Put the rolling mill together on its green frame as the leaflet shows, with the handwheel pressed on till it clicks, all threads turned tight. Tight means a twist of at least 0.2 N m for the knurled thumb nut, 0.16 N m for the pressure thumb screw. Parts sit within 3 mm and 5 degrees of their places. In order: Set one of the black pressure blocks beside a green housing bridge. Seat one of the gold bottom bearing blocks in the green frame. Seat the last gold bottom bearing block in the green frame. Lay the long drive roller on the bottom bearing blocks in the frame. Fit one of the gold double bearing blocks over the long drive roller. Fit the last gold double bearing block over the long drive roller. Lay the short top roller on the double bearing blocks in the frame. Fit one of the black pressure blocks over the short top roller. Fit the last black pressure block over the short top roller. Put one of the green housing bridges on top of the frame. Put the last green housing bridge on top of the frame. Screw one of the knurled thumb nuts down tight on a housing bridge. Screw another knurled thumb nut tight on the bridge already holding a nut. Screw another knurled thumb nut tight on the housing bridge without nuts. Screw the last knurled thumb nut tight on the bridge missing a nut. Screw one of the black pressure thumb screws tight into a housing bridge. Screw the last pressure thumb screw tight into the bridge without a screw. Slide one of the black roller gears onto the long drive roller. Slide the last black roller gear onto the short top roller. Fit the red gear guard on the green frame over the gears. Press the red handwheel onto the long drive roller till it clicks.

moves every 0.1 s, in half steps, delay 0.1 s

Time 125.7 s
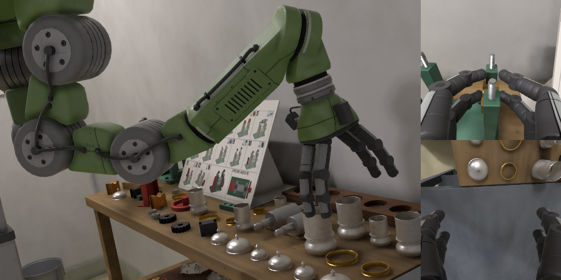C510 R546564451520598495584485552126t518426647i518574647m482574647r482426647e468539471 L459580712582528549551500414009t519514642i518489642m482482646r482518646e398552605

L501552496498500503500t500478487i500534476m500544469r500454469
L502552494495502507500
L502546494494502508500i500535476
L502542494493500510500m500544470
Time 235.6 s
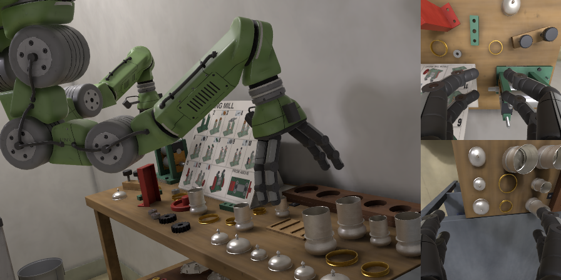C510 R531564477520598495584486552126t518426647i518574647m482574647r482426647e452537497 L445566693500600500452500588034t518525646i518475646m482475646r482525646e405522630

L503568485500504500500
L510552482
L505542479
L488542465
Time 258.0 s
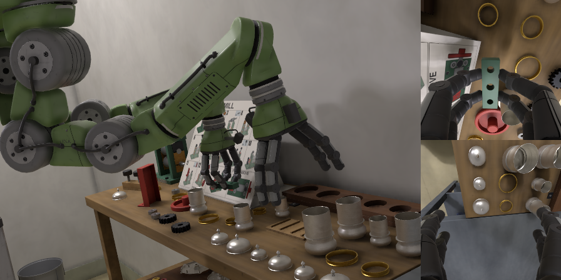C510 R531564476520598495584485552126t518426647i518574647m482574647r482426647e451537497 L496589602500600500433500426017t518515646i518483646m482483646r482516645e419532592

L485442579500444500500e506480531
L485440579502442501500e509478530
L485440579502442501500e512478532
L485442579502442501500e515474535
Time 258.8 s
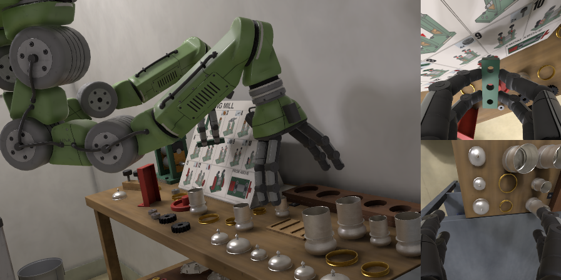C510 R531564476520598495584485552126t518426647i518574647m482574647r482426647e451537497 L490564636499600500512500401017t518515646i518483646m482483646r482516645e422521606

L487446573502448501500
L488454560502456501500e512468532
L490466544502468501500
L491480523503482499500
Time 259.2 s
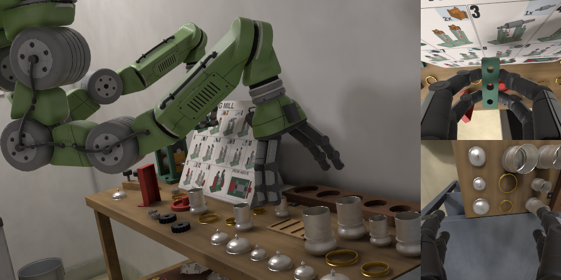C510 R531564476520598495584485552126t518426647i518574647m482574647r482426647e452538497 L488554650498600500546501411017t518515646i518483646m482483646r482516645e424514614

hold
L497498498500500500500
hold
hold
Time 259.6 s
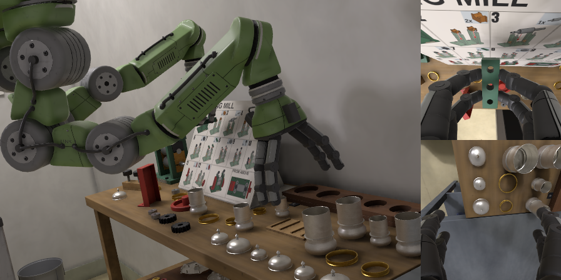C510 R531564476520598495584485552126t518426647i518574647m482574647r482426647e452538497 L488553652498600500550501414017t518515646i518483646m482483646r482516645e425512615

hold
L497498501
B500502500
B499508500
B498518500
B497529499
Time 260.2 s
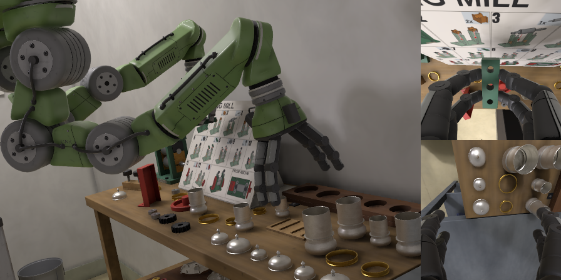C510 R531564477520598495584486552126t518426647i518574647m482574647r482426647e451538498 L488553653498600500550501414017t518515646i518483646m482483646r482516645e424512616

B496538499
B495546500
B494553500
B494559499
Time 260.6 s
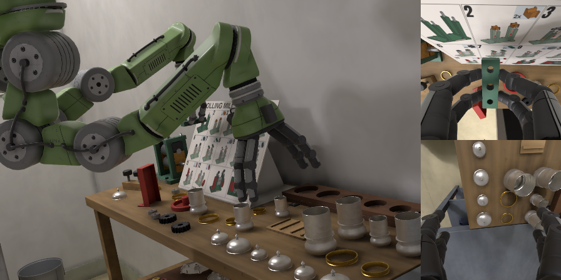C510 R521564490520598495584485551126t518426647i518574647m482574647r482426647e441538510 L478553666498600500550501414017t518515646i518483646m482483646r482516645e415512629

B494562499
B493565499
B493566499
B493566499
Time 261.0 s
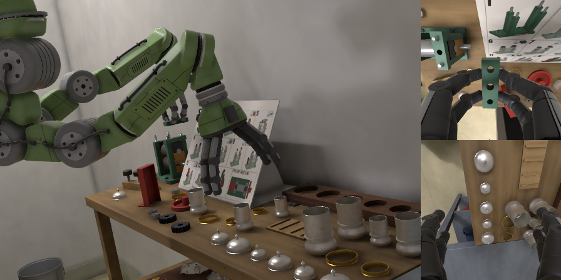C510 R505564510520598495585485551126t518426647i518574647m482574647r482426647e426538531 L463553687498600500550501413017t518515646i518483646m482483646r482516645e399512650

B493563500
B493560500
B494555499
B495549499
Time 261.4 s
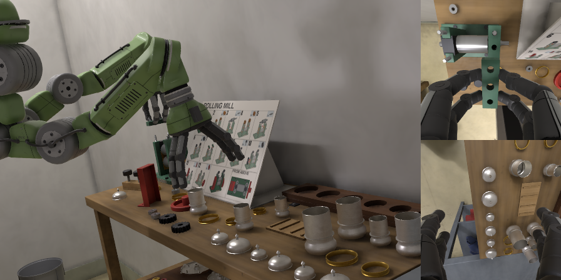C510 R488564533520598494585485551126t518426647i518574647m482574647r482426647e409538553 L446553709498600500550501413017t518515646i518483646m482483646r482516645e383512672

B496541499
Lt500468481 B497532500
B498523500
B498514500
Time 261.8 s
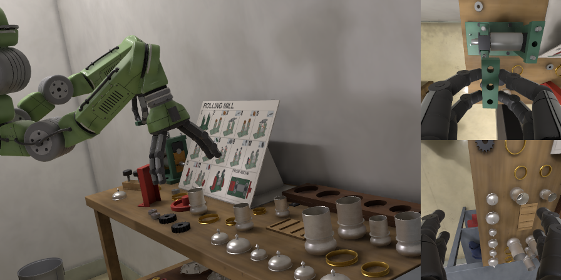C510 R477563548520598494585485551126t518426647i518574647m482574647r482426647e398538568 L435553724498600500550500413017t518515646i518483646m482483646r482516645e372512687

hold
hold
hold
hold
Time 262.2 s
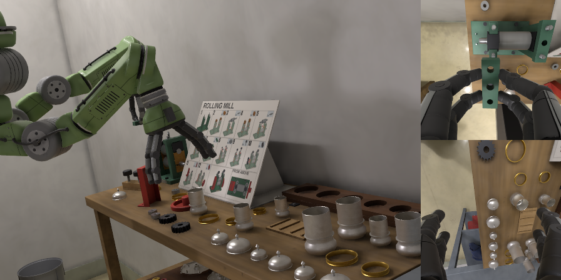C510 R475564550520598494585485551126t518426647i518574647m482574647r482426647e396538571 L433553726498600500550501413017t518516646i518483646m482483646r482516645e370512689

hold
hold
hold
hold
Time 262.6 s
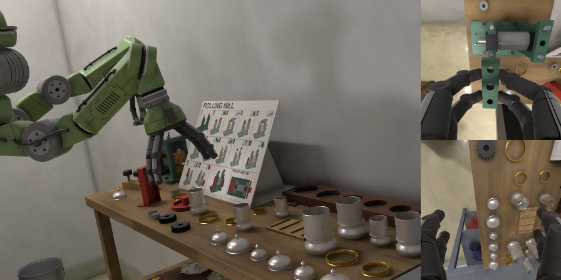C510 R475564550520598495585485551126t518426647i518574647m482574647r482426647e396538571 L433553726498600500550501413017t518515646i518483646m482483646r482516645e370512689

hold
L514506505
L529516515
L543526522
